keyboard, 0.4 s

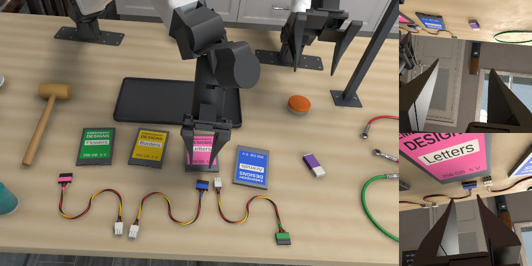R 35 504 373, -6 73 -69, 100 2 -7, 33. L 276 410 568, -12 54 -83, 98 -7 -18, 75. Camera 545, 5 75 66, 100 -6 0

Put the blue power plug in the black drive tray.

R> d4 f12 s18 k1 e2 l1
